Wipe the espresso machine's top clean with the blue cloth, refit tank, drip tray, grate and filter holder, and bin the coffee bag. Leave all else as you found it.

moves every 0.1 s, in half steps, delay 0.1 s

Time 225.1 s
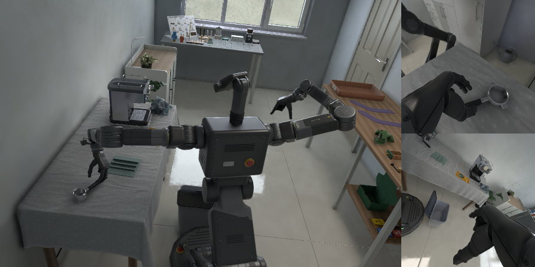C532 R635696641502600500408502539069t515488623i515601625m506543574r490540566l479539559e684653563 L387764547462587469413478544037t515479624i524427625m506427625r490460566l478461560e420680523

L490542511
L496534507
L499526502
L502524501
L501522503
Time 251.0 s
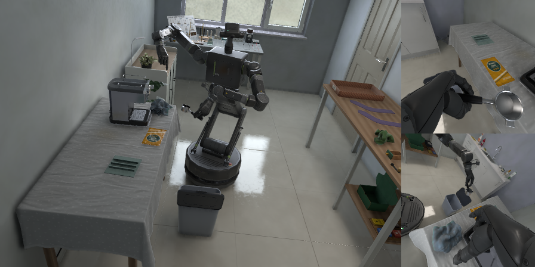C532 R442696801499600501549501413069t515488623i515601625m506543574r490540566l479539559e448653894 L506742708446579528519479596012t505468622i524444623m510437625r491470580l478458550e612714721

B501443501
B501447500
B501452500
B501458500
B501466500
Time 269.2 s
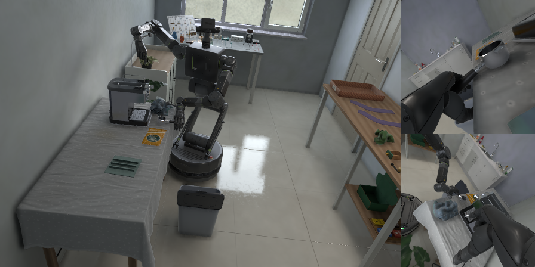C532 R406696817499600501549501413069t515488623i515601625m506543574r490540566l479539559e415653909 L479790734490589455491544589046t515485624i521424626m504424626r488423622l472421609e550731749

Li501518496m500517494r499518495l500517499
Li500518495m501517493r501517494l502516497
Li500518494m501516492r502516493l504515496
Li499516492m501515490r502515492l505514495
Li498516491m500514490r502514490l505513493
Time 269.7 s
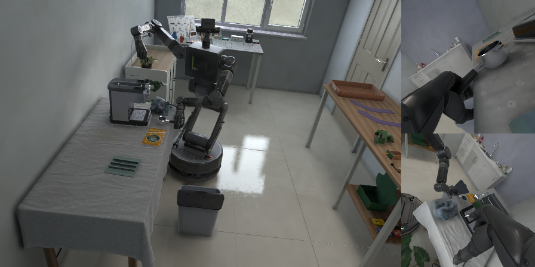C532 R406696817499600501549502413069t515488623i515601625m506543574r490540566l479539559e415653909 L479790734490589455491544589019t515486624i522452618m505451615r488450613l475449605e550731749

Li497515490m500513489r502513490l505512492
Li498514489m500512488r502512489l505511491
Li498513488m501511487r502511488l505510491
Li498510488m500509486r501510487l504510490
Li499504492m500507487r501509487l504509489
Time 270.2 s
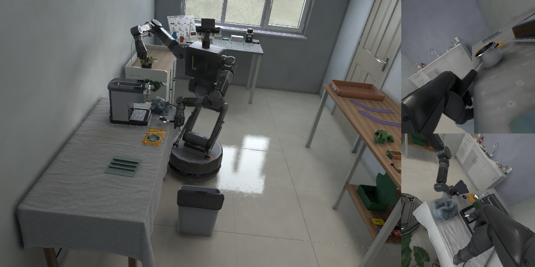C532 R406696817499600501549501413069t515488623i515601625m506543574r490540566l479539559e415653909 L479790734490589456491544590000t515486624i518474601m505470595r491470595l481467591e550731749

Li499501496m500503490r501507487l504506490
Li499501497m500501492r500503490l504503492
Lm500499494r500500493l503501494
Li501496499m500498495r499498496l502498496
Li503492503m500498495r499499495l503500495
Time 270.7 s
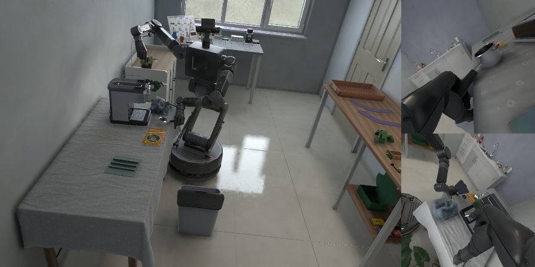C532 R406696817499600501549501413069t515488623i515601625m506543574r490540566l479539559e415653909 L479790734490589456491544590000t515486624i517475595m505472581r492476579l482473579e550731749

Li503492503m500498495r499498495l503500494
Li501497498m500498495r500498494l503500494
Li499501494m500497495r499498495l502499494
Li499502493m500497495r499498495l502499495
Li500501493m500497495r499497496l502499495
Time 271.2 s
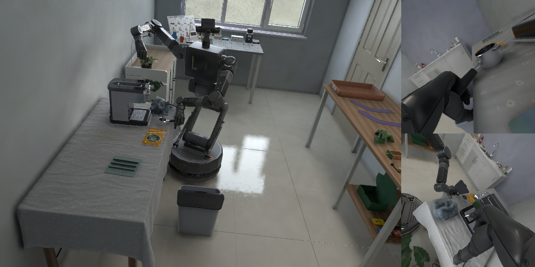C532 R406696817499600501549501413069t515488623i515601625m506543574r490540566l479539559e415653909 L479790734490589455491544589002t516486624i519470591m505468573r492473570l482472571e550731749

Li500500494m500497495r499497496l502499495
Li500500494m500497495r499497496l501498495
Li500499494m501496496r499497496l501498496
Li500499494m501496496r499496496l501498496
Li500499494m501496497r499496497l501498496
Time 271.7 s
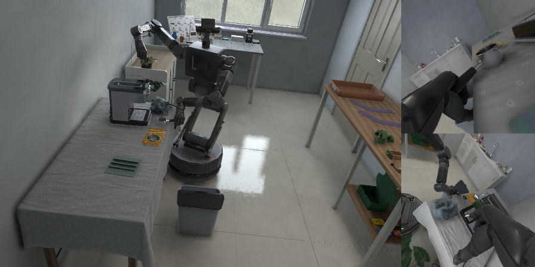C532 R406696817499600501549502413069t515488623i515601625m506543574r490540566l479539559e415653909 L479790734490589455491544589005t515486624i519469581m506463566r491468563l481470564e550731749

Li500499494m500496497r499496497l500498496
Li500498495m499496497r499496497l500497496
Li500498495m498496497r499496497l500497496
Li501498495m498496497r499496497l500497496
Li501498495m499496497r500496496l500497496
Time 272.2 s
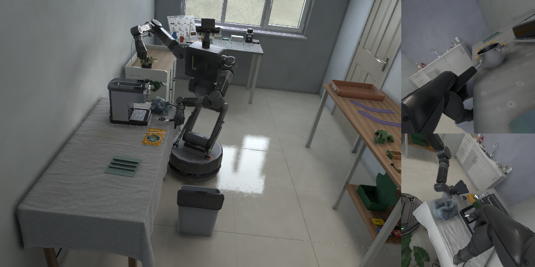C532 R406696817499600501549502413069t515488623i515601625m506543574r490540566l479539559e415653909 L479790734490589455491544589008t515486624i519466573m504460564r490463560l480465558e550731749

Li501498495m501496497l500497497
Li500498495m502497497r500497495l500498498
Li500497495m503498497
hold
hold
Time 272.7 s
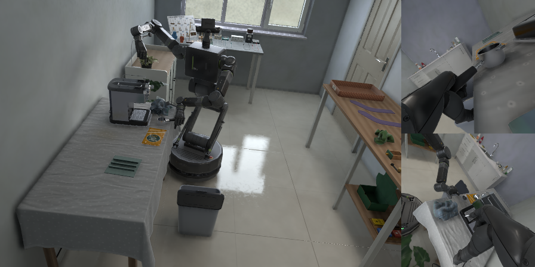C532 R406696817499600501549501413069t515488623i515601625m506543574r490540566l479539559e415653909 L479790734490589455491544589010t515486624i520462566m506459564r490463559l479463555e550732749

hold
hold
hold
L499500497
hold
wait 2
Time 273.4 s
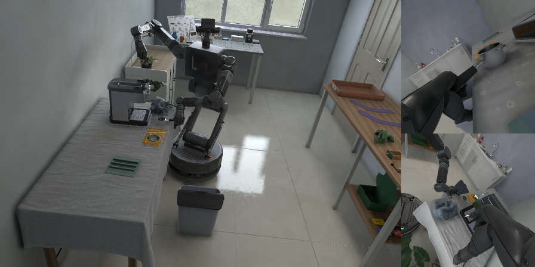C532 R406696817499600501549501413069t515488623i515601625m506543574r490540566l479539559e415653909 L479790734490589455491544589010t515486624i520461565m507459564r490463559l479463555e550732749

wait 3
Rt504502501i500506498m500500501
Rt530521502i502516493m499501515r500500502l500500501
Rt555551491i506527487m498524543r498506531l500499511
Rt554577471i509534477m497575546r494546553l493519539
Rt519587454i509530476m499605510r490594533l483561539
Rt485568460i506517484m500582483r493592501l478580512
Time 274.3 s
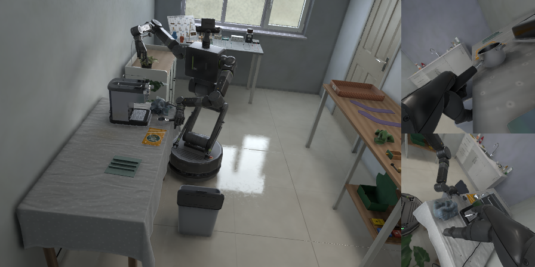C532 R406696817499600501549502413047t578550606i522632609m504592627r483564614l477546589e415653909 L479790734490589455491544589010t515486624i520461565m507459564r490463559l479463555e550732749

Rr500553482l487562487
Rt491510494i500497503m501504496r501514490l496522488
Rt498496504i494478519m500480514r501500500l501503498
Rt495481511i490446529m499433519r503460517l502485509
Rt483468511i492422522m501404487r506415501l510444510
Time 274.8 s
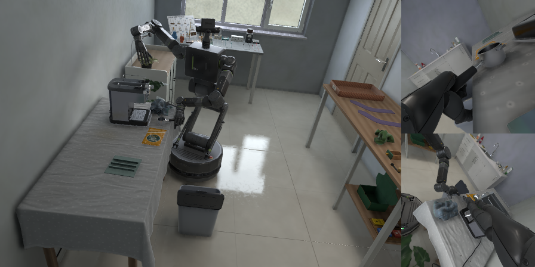C532 R406696817499600501549501413020t559598580i523629611m504636615r482636606l459617591e415653909 L479790734490589455491544589010t515486624i520461565m507459564r490463559l479463555e550732749

Rt471458502i497433508m502422459r508412464l516425481
Rt471463494i500462498m504463457r506447449l514443460
Rt480475493l510479462
Rt491490496m500498493
Rt496495498m500500494r500500494l501500495
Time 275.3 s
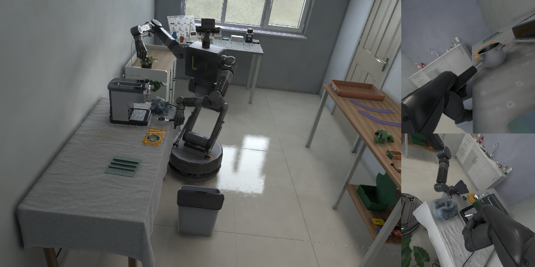C532 R406696817499600501549501413000t524547582i517553626m506543579r490540571l477539563e415653909 L479790734490589455491544589010t515486624i520461565m507459564r490463559l479463555e550732749

Rt497497499i501496499l500500498e496508501
Rt498498499i501496499e487528502
Re478544501
Re477548499
Ri500499500e478548497
